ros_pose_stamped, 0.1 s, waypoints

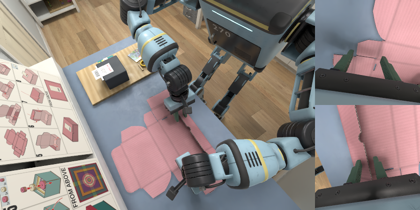R 486 70 39, 10 24 -97, 97 -23 4, 30. L 633 240 36, -2 -6 -100, -25 -97 6, 70. Camera 724 239 687, -28 -38 -88, -73 68 -6
right_pose: {position: {x: 0.4856, y: 0.0700, z: 0.0390}, orientation: {x: -0.776, y: -0.617, z: -0.113, w: 0.065}}
right_gripper: {position: 0.0304}
left_pose: {position: {x: 0.6328, y: 0.2404, z: 0.0355}, orientation: {x: 0.992, y: -0.125, z: -0.004, w: 0.030}}
left_gripper: {position: 0.0700}

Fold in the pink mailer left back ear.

right_pose: {position: {x: 0.4873, y: 0.0689, z: 0.0252}, orientation: {x: -0.777, y: -0.617, z: -0.112, w: 0.058}}
left_pose: {position: {x: 0.6364, y: 0.2421, z: 0.0152}, orientation: {x: 0.993, y: -0.117, z: -0.006, w: 0.025}}
